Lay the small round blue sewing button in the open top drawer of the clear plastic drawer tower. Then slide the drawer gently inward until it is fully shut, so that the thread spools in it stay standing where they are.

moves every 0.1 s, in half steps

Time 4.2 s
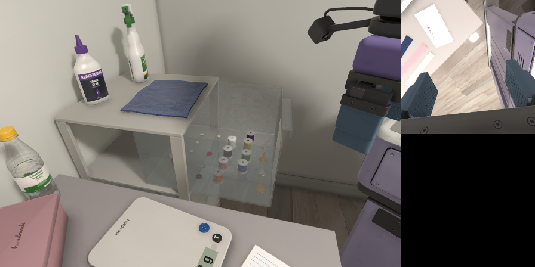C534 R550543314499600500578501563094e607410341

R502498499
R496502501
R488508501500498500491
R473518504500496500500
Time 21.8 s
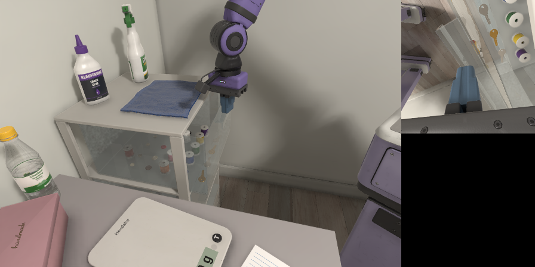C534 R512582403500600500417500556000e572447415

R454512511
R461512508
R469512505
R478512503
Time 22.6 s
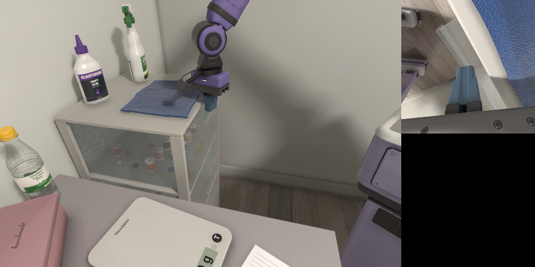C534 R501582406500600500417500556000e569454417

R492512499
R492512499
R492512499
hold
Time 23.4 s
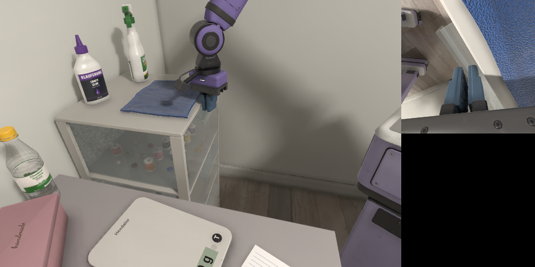C534 R501581406500600500417500556010e569454417

R532454490500500500540
R545450488500500500540
R556460485500500500540
R550470484500500500540
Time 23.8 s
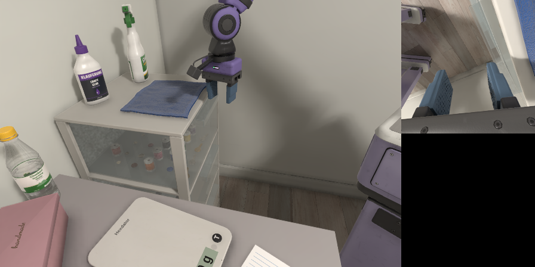C534 R511572403500600500417500556060e575443416

R541476488500500500540
R527482490500500500524
R518488495
hold
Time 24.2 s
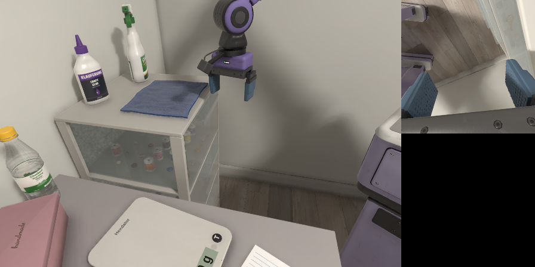C534 R516569402500600500417500556094e579438414

hold
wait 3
R500498497
hold
hold
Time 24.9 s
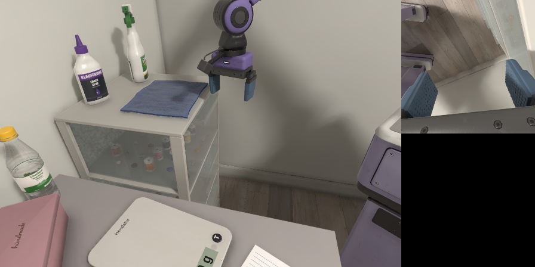C534 R516569401500600500417500556094e579438414

hold
hold
hold
hold
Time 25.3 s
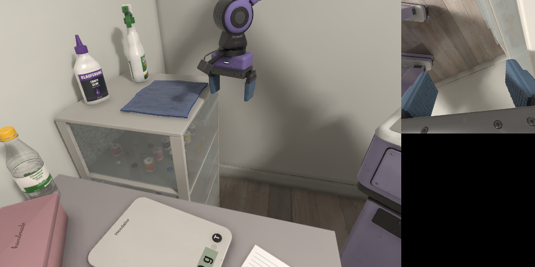C534 R516569401500600500417500556094e579438414

hold
hold
hold
hold
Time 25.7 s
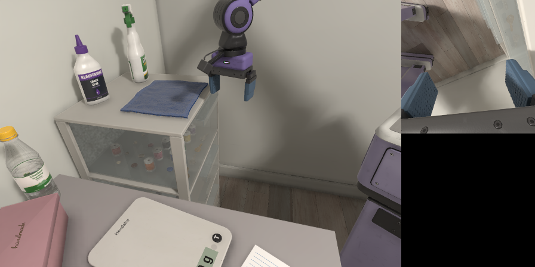C534 R516569401500600500417500556094e579438414

done
